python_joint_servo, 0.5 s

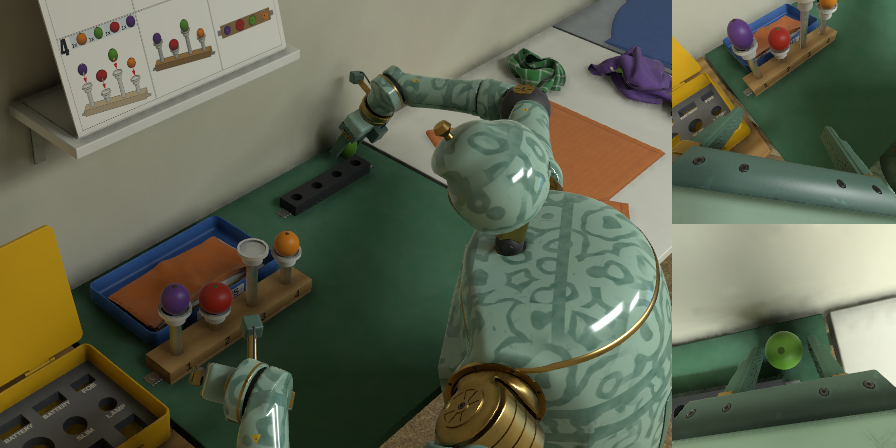R joints 123 90 -121 75 -109 56 0, 495 -709 28, 43 -23 -87, -47 -88 0, 63. L joints 60 55 -39 136 99 -80 6, 469 121 133, 34 -65 -68, -94 -22 -26, 110. Torso joints 187. Base. Camera 172 1055 1172, 15 -78 -60, -97 -24 7
right.servo_j([2.152, 1.579, -2.120, 1.301, -1.900, 0.976, 0.004])
right.gripper.move(0.063)
left.servo_j([1.041, 0.968, -0.674, 2.372, 1.720, -1.391, 0.113])
left.gripper.move(0.110)
torso.move(0.187)
base.move(0.000, 0.000, 0.000)

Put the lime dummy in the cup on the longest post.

right.servo_j([2.150, 1.585, -2.118, 1.310, -1.907, 0.966, 0.014])
right.gripper.move(0.052)
